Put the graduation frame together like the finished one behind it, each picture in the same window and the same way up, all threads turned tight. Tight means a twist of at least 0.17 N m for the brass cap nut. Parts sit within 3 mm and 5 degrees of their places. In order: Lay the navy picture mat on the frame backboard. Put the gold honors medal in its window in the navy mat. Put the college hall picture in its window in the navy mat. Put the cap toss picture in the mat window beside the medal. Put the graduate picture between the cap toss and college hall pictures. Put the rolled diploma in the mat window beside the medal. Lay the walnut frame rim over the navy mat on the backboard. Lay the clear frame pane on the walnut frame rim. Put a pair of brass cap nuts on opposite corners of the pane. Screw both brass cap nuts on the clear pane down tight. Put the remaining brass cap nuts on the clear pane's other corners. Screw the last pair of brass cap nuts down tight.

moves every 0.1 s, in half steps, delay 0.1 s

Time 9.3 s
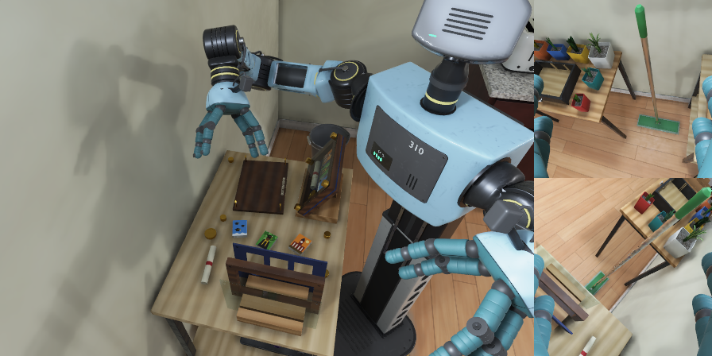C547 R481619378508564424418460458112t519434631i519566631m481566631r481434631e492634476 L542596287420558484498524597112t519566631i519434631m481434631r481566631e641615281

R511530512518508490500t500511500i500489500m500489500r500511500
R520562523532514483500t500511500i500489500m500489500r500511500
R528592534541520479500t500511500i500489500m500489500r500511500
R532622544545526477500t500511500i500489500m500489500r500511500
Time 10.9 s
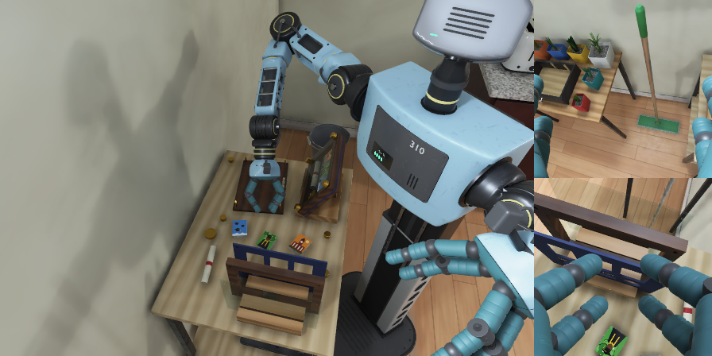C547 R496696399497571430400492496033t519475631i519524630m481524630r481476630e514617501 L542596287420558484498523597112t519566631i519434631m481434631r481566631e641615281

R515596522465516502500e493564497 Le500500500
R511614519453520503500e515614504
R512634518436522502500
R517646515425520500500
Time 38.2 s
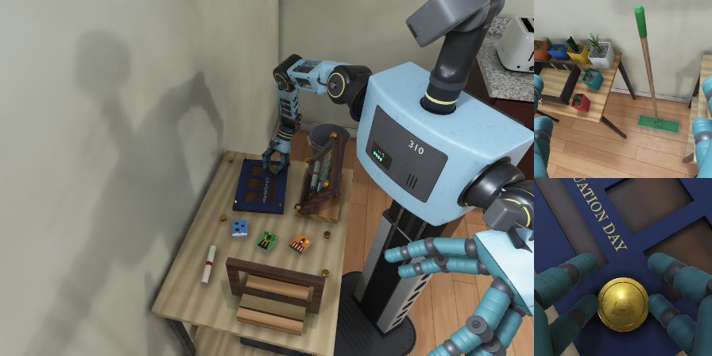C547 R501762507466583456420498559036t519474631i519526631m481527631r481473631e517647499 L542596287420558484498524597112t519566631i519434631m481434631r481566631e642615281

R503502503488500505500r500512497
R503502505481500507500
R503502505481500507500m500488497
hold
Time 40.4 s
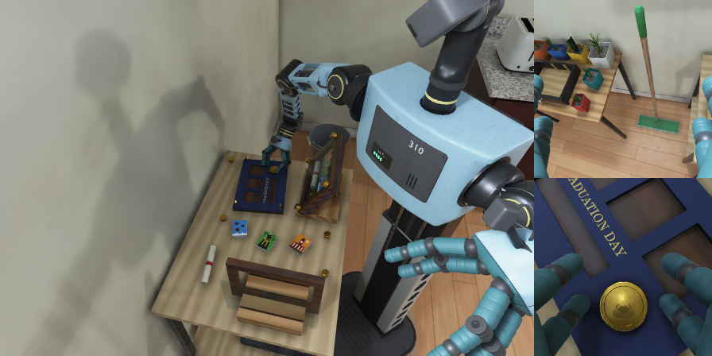C547 R501758507461577449422502562062t519460631i519539631m481541632r481462632e519651498 L542596288420558484498524597112t519566631i519434631m481434631r481566631e642615281

R479452391489568491500m500506499
R476456370489578488500i500504500
R478460356491584489500
R481464346492586488500
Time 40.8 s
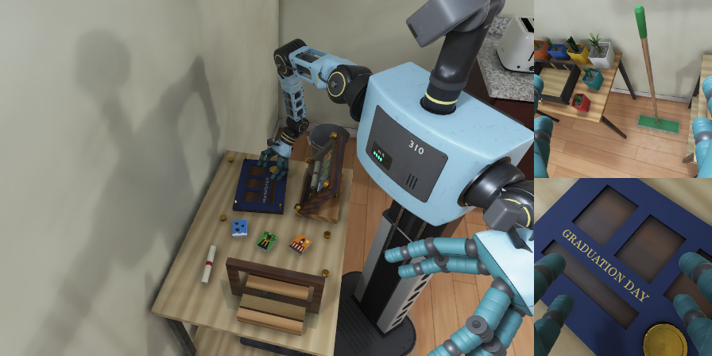C547 R497751492448577462448507585083t519450631i519549631m481550631r481451632e518635502 L542596287420558484498524597112t519566631i519434631m481434631r481566631e642615281

R488468341496586489500
R494474336499586489500
R505480332503586490500
R517490331511586491500
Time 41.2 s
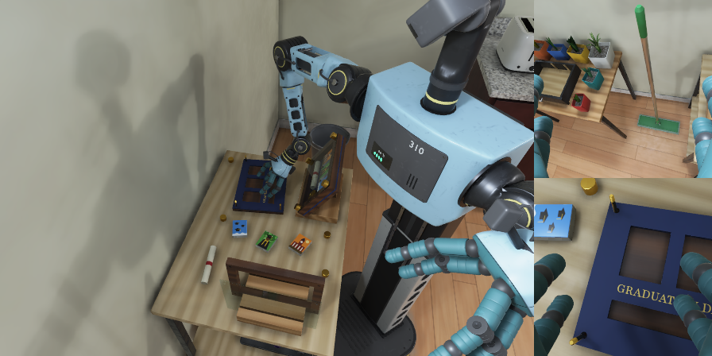C547 R493746464438578490499511599084t519450631i519550631m481550631r481450631e516635501 L542596287420558484498524597112t519566631i519434631m481434631r481566631e642614281

R531498333515582492500
R548508337518578497500
R566520344520570504500
R585532355521562510500e503670322
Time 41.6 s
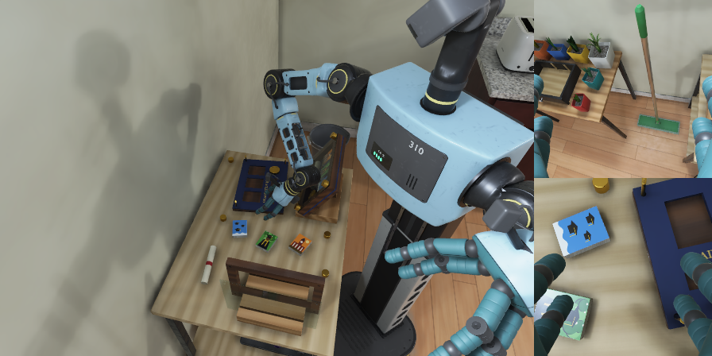C547 R497746442442579518536505593084t519450631i519550631m481550631r481450631e509651491 L542596287420558484498524597112t519566631i519434631m481434631r481566631e642614281

R605546374520550517500
R618552400519536521500
R618554432518522523500
R601546457513510519500
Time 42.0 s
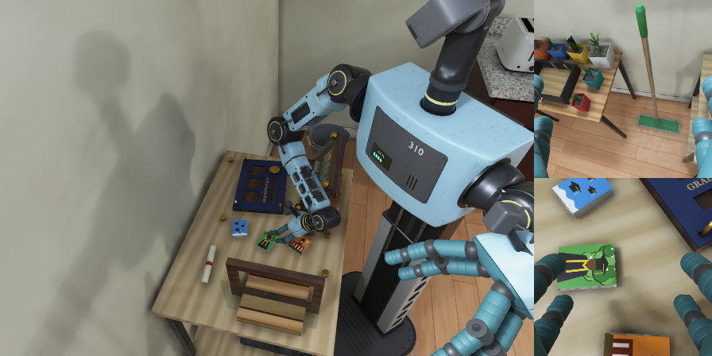C547 R514754423443570544560499580084t519450631i519550631m481550631r481450631e516680459 L542596287420558484498524597112t519566631i519434631m481434631r481566631e642614281

R575534476507504514500
R546522489504500508500
hold
hold
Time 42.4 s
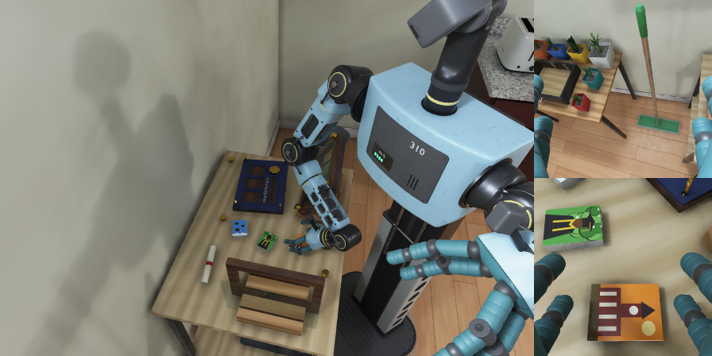C547 R523759420440564547561500579084t519450631i519550631m481550631r481450631e523685452 L543596287420558484498524597112t519566631i519434631m481434631r481566631e642614281

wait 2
R502500501
hold
R500504503t500501500i500498500m500496501r500502500
R500514503t500505501i500492501m500490501r500508501
R499524504500502500500t500501500i500498500m500497500r500501500
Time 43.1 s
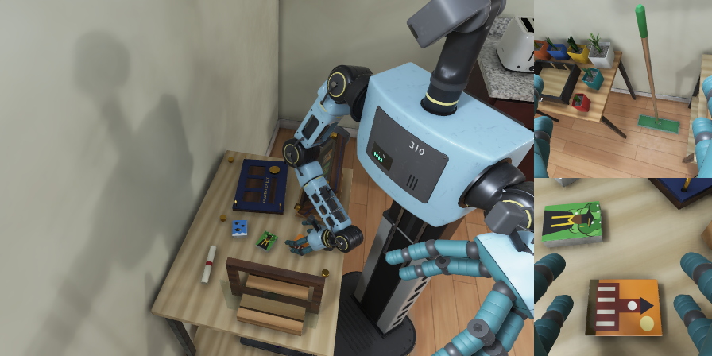C547 R524759419439564547561500579082t519451631i519549631m481548631r481451631e524686451 L543596287420558484498524597112t519566631i519434631m481434631r481566631e642615281

R499530504t500505500i500493500m500493500r500507500
R499528504t500500499i500502499m500504499r500498499
R500522503
R500516503t500504500i500496500m500496500r500504500
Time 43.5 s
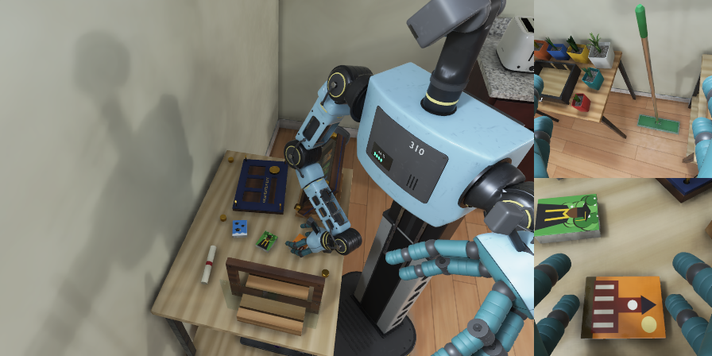C547 R524763420440564548562500579075t519454631i519545631m481544631r481455631e525687449 L542596287420558484498523597112t519566631i519434631m481434631r481566631e642615281

R500512503i500495500m500495500r500504500
Rt500505500m500495500r500505500
Rt500501500i500499500m500499500r500500499
Rt500503500i500495500m500494500r500505500
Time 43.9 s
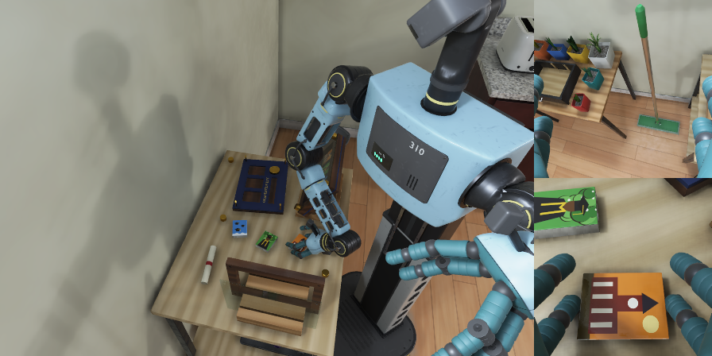C547 R524765420440564548562500579067t519458631i519542631m481542631r481457631e526687449 L542596287420558484498524597112t519566631i519434631m481434631r481566631e642615281

Rt500506500i500489500m500488500r500511500
Rt500509499i500485499m500484499r500516499
Rt500499500i500502500m500499500r500502500
Rm500499500r500503500
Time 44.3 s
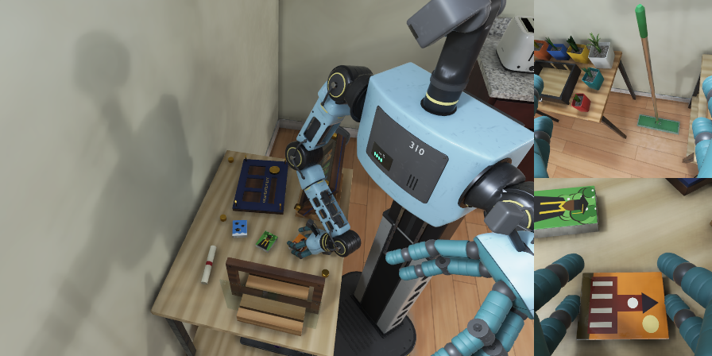C547 R524765420440564547562500579051t519465631i519532631m481540631r481458631e526687449 L542596287420558484498524597112t519566631i519434631m481434631r481566631e642615281

Rt500496500i500508500
Rr500504500
Rm500497500
Rr500505500
R500502503m500496500
R499502504r500506500
Rm500495500
Rr500506500
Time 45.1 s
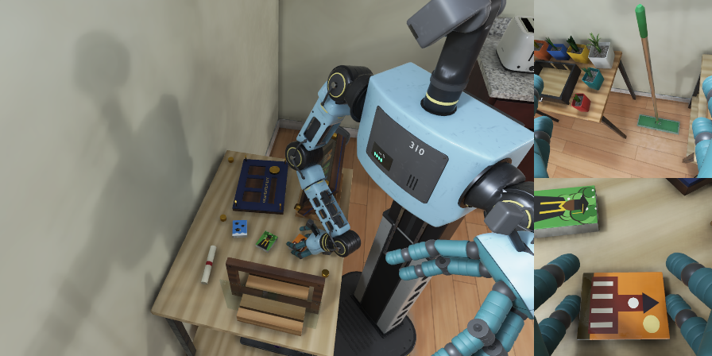C547 R523766420440564547562500579062t519461631i519539631m481541631r481459631e526687449 L543596287420558484498523597112t519566631i519434631m481434631r481566631e642615281

Rr500507500
Rm500494499
hold
R500498503r500508499
R499484504m500493500
R496468505498498499500
R478450510497486495500r500508500
R456438518495472491500m500492500r500508500
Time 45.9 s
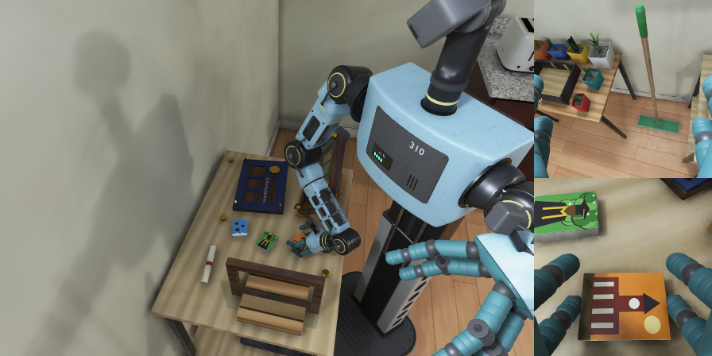C547 R523763420440565547561500579062t519461631i519539631m481542631r481459631e525687450 L542596287420558484498523597112t519566631i519434631m481434631r481566631e642615281

R425430533491452482500m500491500
R402422548488438477500r500509500
R387418567482428475500m500491500
R384418582479424475500m500490500
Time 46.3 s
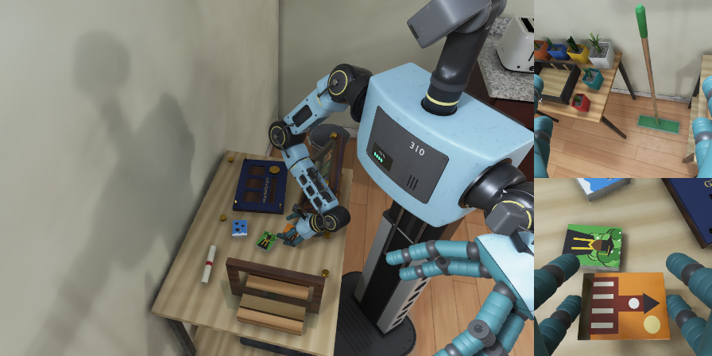C547 R512753424437573528540499592062t519461631i519539631m481541631r481459631e513677462 L542596287420558484498523597112t519566631i519434631m481434631r481566631e642615281

R397432601479420482500
R413450615479418490500r500510500
R435476621480416502500m500489500
R453498618484416510500
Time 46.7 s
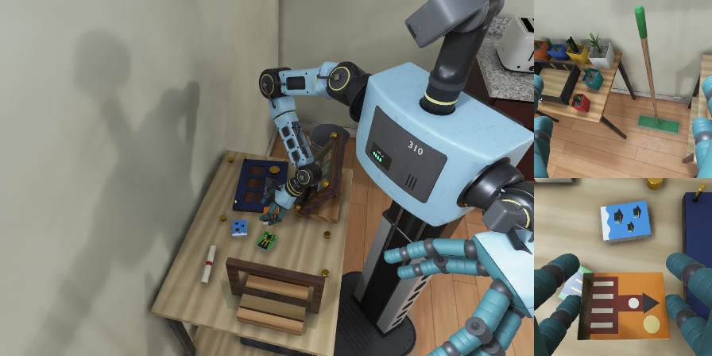C547 R495743438440580493500508600063t519461631i519539631m481541631r481459631e506649489 L542596287420558484498524597112t519566631i519434631m481434631r481566631e642615281

R467518608487414515500
R473530600490412518500m500489500r500511499
R475538592493412518500
R477542583496412517500r500512499
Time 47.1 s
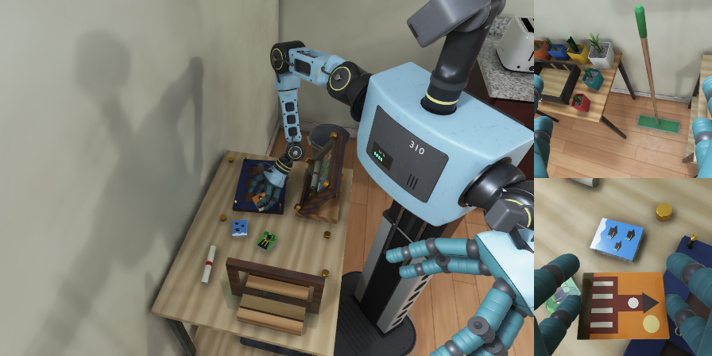C547 R488745453443572460455514588063t519461631i519540631m481541631r481459631e515634501 L543596287420558484498524597112t519566631i519434631m481434631r481566631e642615281

R477542574497412519500m500488499
R476538566497412519500
R475536560499412517500m500487499r500512499
R476534553501414514500
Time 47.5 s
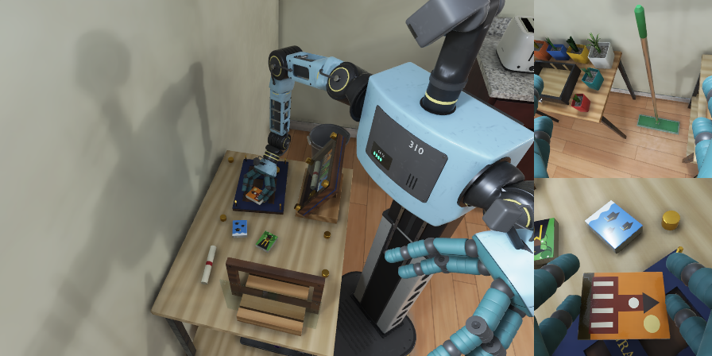C547 R483752465464565433416508554063t519461631i519540631m481541631r481459631e512640498 L542596287420558484498524597112t519566631i519434631m481434631r481566631e642615281

R475530545503424513500
R478526539504436511500m500487499r500513499
R482518527504454508500
R489510517502468507500m500486498
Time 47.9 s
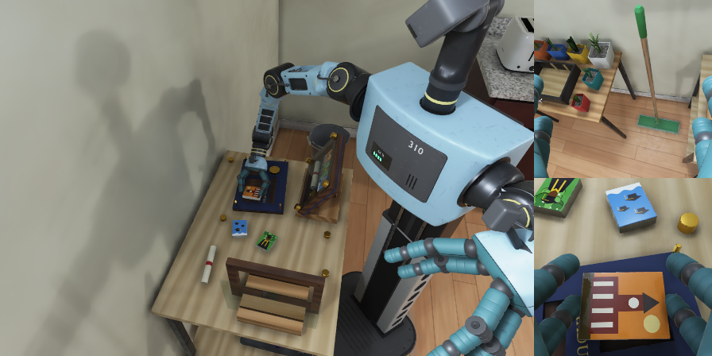C547 R480756471485564425402502522063t519461631i519540631m481541631r481459631e510649492 L542596287420558484498524597112t519566631i519434631m481434631r481566631e642615281

R495504509
hold
hold
Rm500486498r500514498
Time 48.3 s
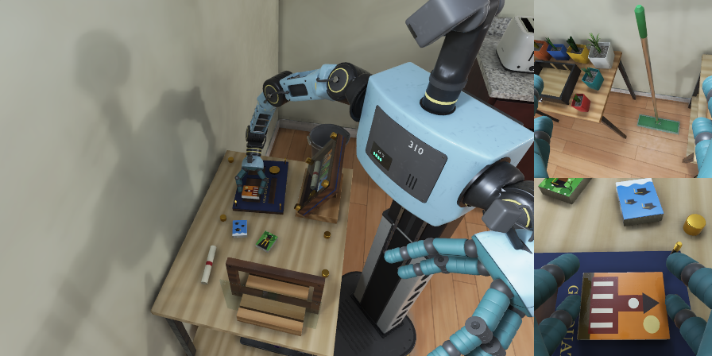C547 R479757472491564424401500511063t519461631i519540631m481541631r481459631e509654489 L542596287420558484498524597112t519566631i519434631m481434631r481566631e642615281

hold
Rm500485498
Rm500485499r500515499
hold
hold
R503498500m500484499
Rr500516499
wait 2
R501500498505500497500
R501504498511498491500r500517498
R500510497513498488500m500483499
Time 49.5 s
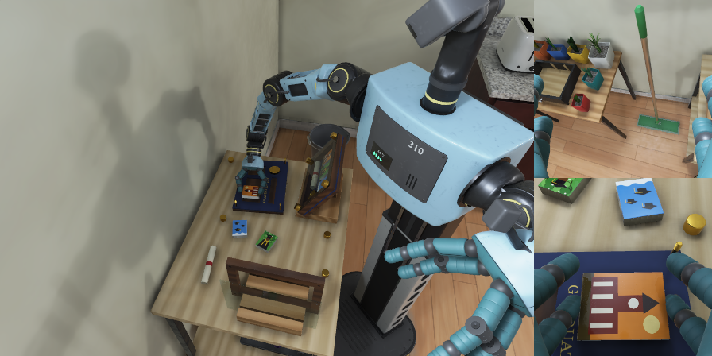C547 R479757472491564424401500512063t519461631i519540631m481540631r481459631e509654489 L542596287420558484498524597112t519566631i519434631m481434631r481566631e642615281

R500516497513500488500
R500518497511500491500
R501516498
R503514500r500518498
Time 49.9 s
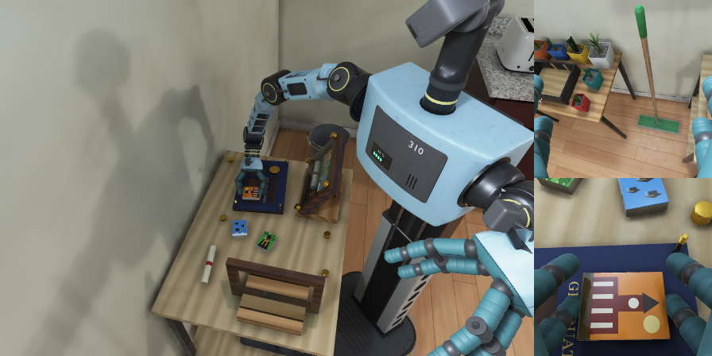C547 R479759472496570429401506511063t519461631i519540631m481540631r481460631e507653487 L542596287420558484498524597112t519566631i519434631m481434631r481566631e642615281

R503510500m500482498
R500508497
R495504496
R497502497496500505500
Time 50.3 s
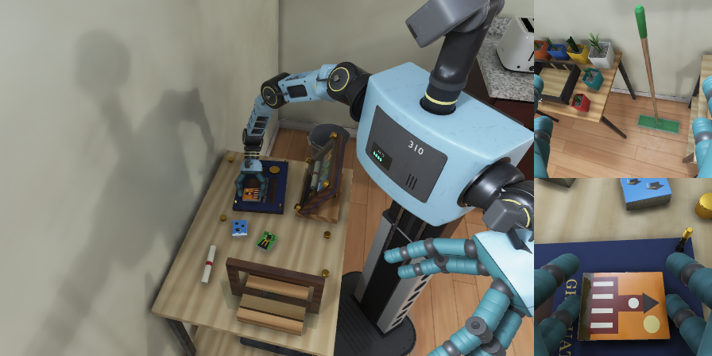C547 R479761472497571429401507511063t519461631i519540631m481540631r481460631e508655486 L542596287420558484498524597112t519566631i519434631m481434631r481566631e642615281

R500502500494500508500m500482498r500519498
R503504503488500511500
R506504505487500512500
R506502505
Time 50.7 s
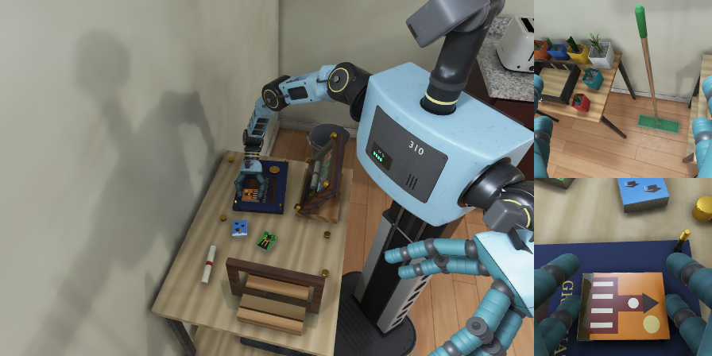C547 R479761472494568427401503511063t519461631i519540631m481540631r481459631e509658485 L542596287420558484498524597112t519566631i519434631m481434631r481566631e642615281

Rt500494500i500506500m500487499r500514499
R505500504t500492500i500508500m500490500r500511500
Rm500491500r500510500
R503500500m500493500r500509501
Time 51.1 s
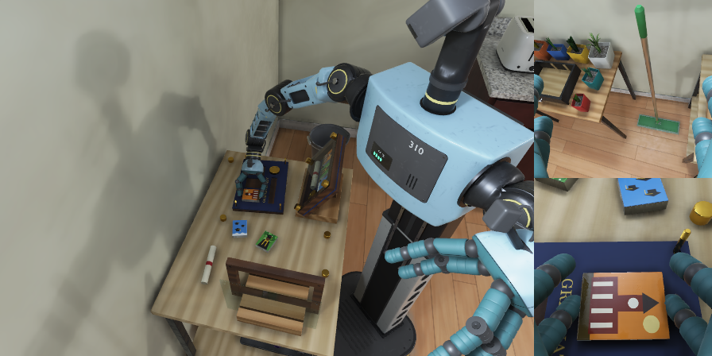C547 R479762472492565425401501511074t519455631i519545631m481541631r481459631e511660485 L542596287420558484498524597112t519566631i519434631m481434631r481566631e642615281

R503500500i500501500m500494500r500508501
Rm500495500r500506500
Rm500496500r500505500
Rm500497500r500504500
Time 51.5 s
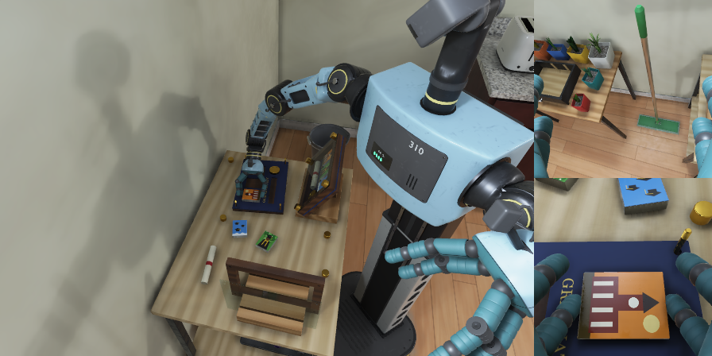C547 R480762472492565425401500511078t519453631i519547631m481542632r481459632e511660485 L542596287420558484498524597112t519566631i519434631m481434631r481566631e642615281

Rm500498501r500503500
Rm500499501r500502500
Rm500500501r500501500
Rm500501500r500500499
Rm500502500r500499499
Rm500503499r500498499
Rr500498500
Rm500504499r500497500
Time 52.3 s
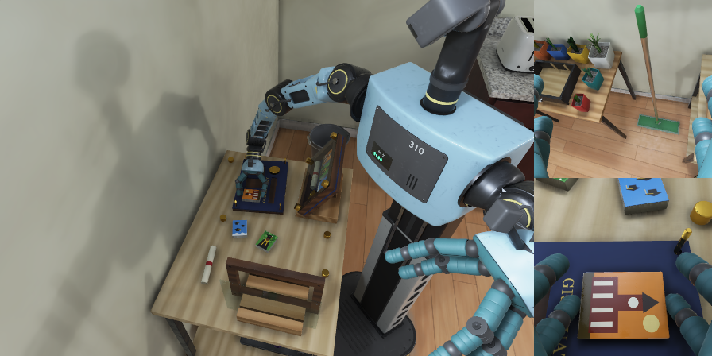C547 R480762472492565425401500511078t519453631i519547631m481542632r481457631e511660485 L542596287420558484498524597112t519566631i519434631m481434631r481566631e642615281

Rm500505500r500497500
hold
Rm500504500r500498500
hold
Rm500503500
hold
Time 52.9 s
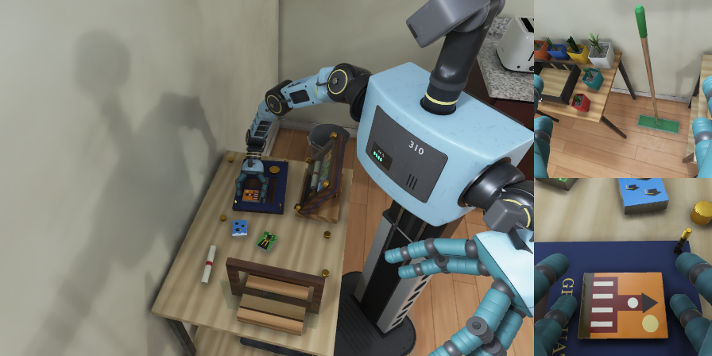C547 R479762472492565425401501511078t519453631i519547631m481548631r481453631e511660485 L542596287420558484498524597112t519566631i519434631m481434631r481566631e642615281

hold
R500482500
R500462500500502500500t500497500i500503500m500504499r500497500
R498434496503514500500m500503499
R499414486507528498500m500501500
R494400466513548497500
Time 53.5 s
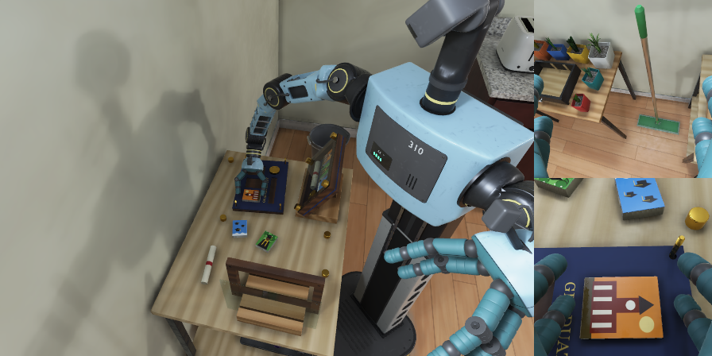C547 R479756472489566426401500515082t519451631i519549631m481551631r481451631e509648492 L542596287420558484498524597112t519566631i519434631m481434631r481566631e642615281

R490396447517564496500
R484408429516572493500
R478426421516574493500
R481450426513564490500
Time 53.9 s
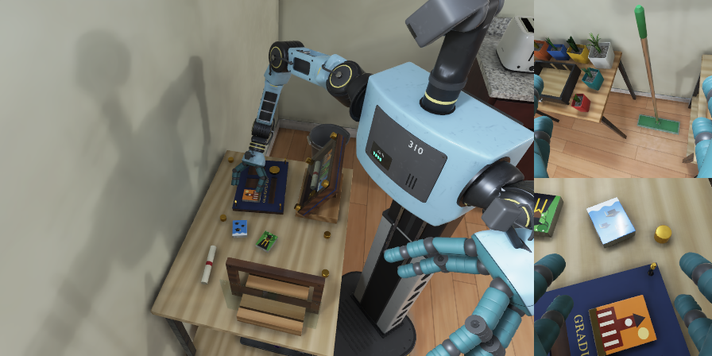C547 R476742465468573439411499546083t519450631i519549631m481550631r481451631e518628504 L542596287420558484498524597112t519566631i519434631m481434631r481566631e642614281

R487474437509552489500
R494492445506542487500
R494500451505536488500
R491506451506536490500
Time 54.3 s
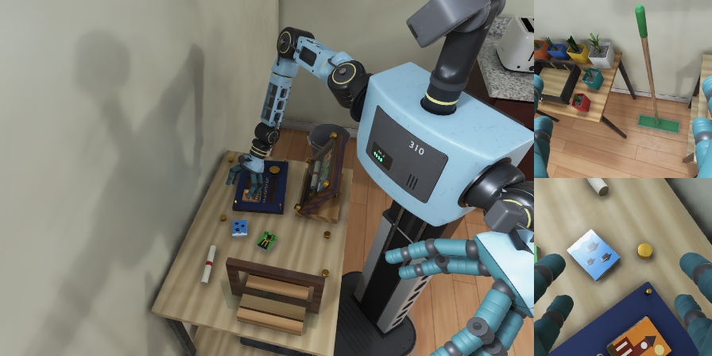C547 R472737457456577454427499568083t519450631i519550631m481550631r481451631e520626505 L542596287420558484498524597112t519566631i519434631m481434631r481566631e642614281

R485520440507548488500
R478540429511562483500
R479568425512574479500
R481590429513578475500
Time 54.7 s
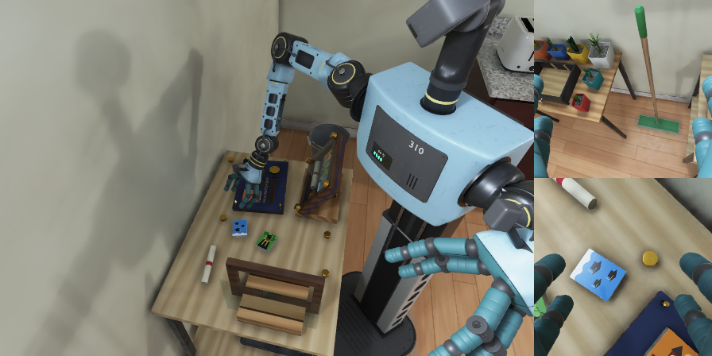C547 R468741446450581469449501586083t519450631i519550631m481550631r481451631e511633499 L543596287420558484498524597112t519566631i519434631m481434631r481566631e642614281

R486598442511572478500e417586394
R490592455508562481500
R493570471505546488500
R496548483504530493500
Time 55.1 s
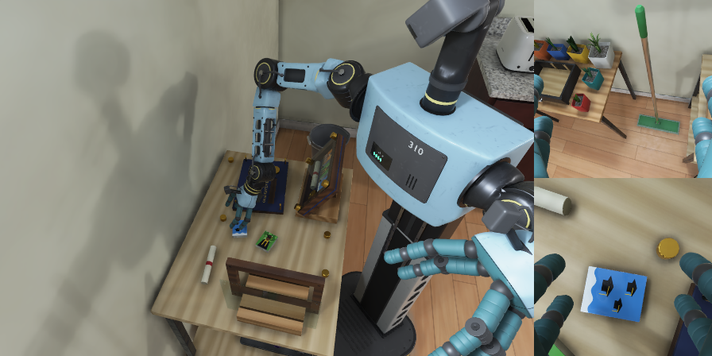C547 R466755437453588492484501599083t519450631i519550631m481550631r481450631e500645484 L542596287420558484498524597112t519566631i519434631m481434631r481566631e642615281

R499526492
R501512496501508498500
hold
hold
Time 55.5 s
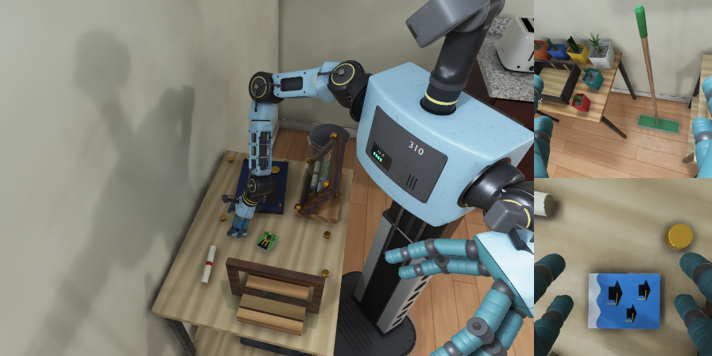C547 R466760436455589497493500600083t519450631i519550631m481550631r481450631e499648480 L542596287420558484498524597112t519566631i519434631m481434631r481566631e642615281

hold
hold
Re511508509
Re521514518
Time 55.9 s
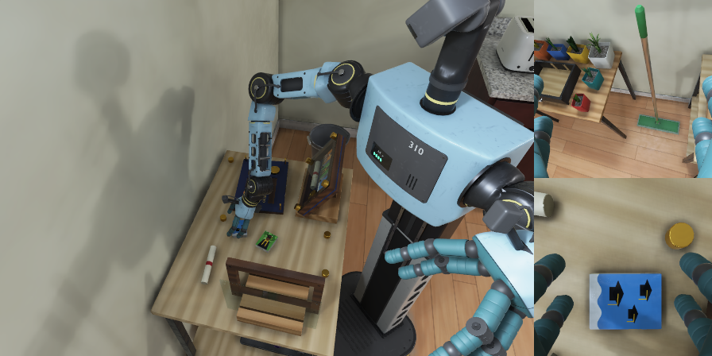C547 R465760436455589498494500600083t519450631i519550631m481550631r481450631e499648480 L542596287420558484498524597112t519566631i519434631m481434631r481566631e642615281

Re531522526
Re535524527
Re536528525
R500498503e536528522
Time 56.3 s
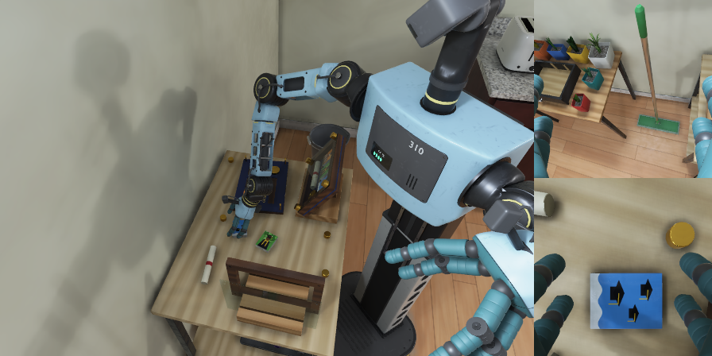C547 R466760436455589498494500600083t519450631i519550631m481550631r481450631e502651483 L542596287420558484498524597112t519566631i519434631m481434631r481566631e642615281

Re533522520
R500498503
hold
hold
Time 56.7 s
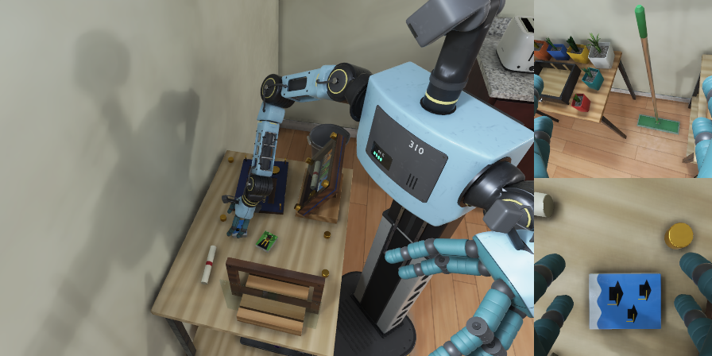C547 R466760436455589498494499600083t519450631i519550631m481550631r481450631e507655486 L542596287420558484498524597112t519566631i519434631m481434631r481566631e642615281

hold
hold
R502508501t500501500i500499500
R502518501t500505501i500494501m500494501r500506501
R502528501t500502500i500498500m500497500r500502500
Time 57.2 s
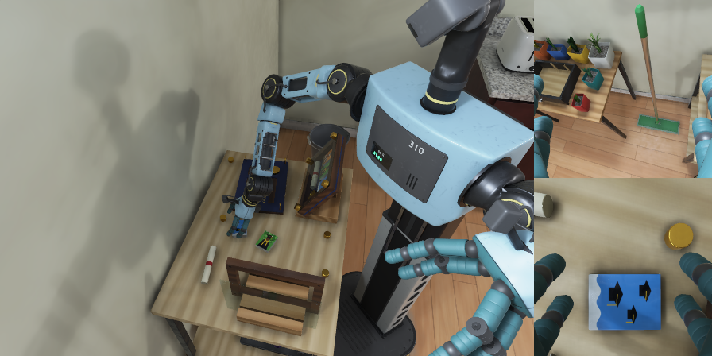C547 R465761436455589498494500600082t519451631i519549631m481550631r481451631e508655486 L542596287420558484498524597112t519566631i519434631m481434631r481566631e641615281

R500530503t500504500i500494500m500494500r500506500
R502526501t500499500i500501500m500500499r500499500
R500520503t500505500i500496500m500496500r500504500
R502512501497500500500t500505500i500496500m500495500
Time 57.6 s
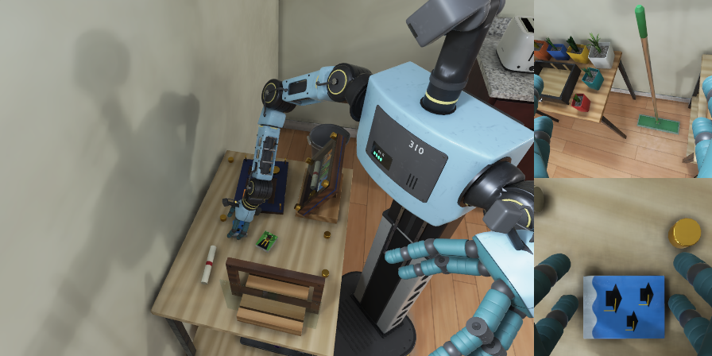C547 R465765436455589498494500600076t519454631i519545631m481546631r481454632e508658484 L542596287420558484498524597112t519566631i519434631m481434631r481566631e641615281

R502508501
Rt500504500i500496500m500496500r500504500
Rt500502500i500498500m500498500r500502500
R502500501t500504500i500493500m500493500r500507500
